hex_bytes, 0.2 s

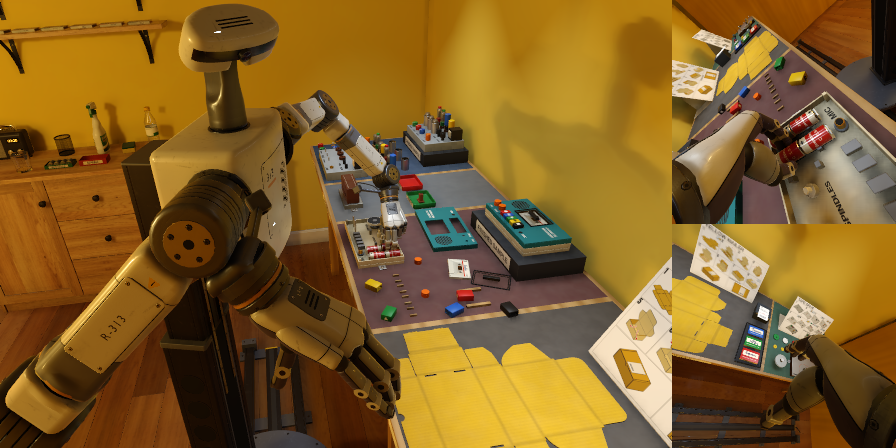R -24 400 377, 0 100 0, 99 0 -16, 96, tips 15 -12 123, 21 106 124, 4 106 125, -13 107 122, -28 104 102. L 133 850 1398, 0 100 0, -14 0 99, 23, tips 15 -28 125, 24 -66 125, 6 -66 125, -11 -43 56, -22 -42 51. Base. Camera 891, -2 48 88, 100 5 0

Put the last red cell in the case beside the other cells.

8008008008008008000008008008008008008008008008008008008008008008007F67FC7CA800800800BF87FF7DE80080081E80780081B80680280F84280080882F800800800
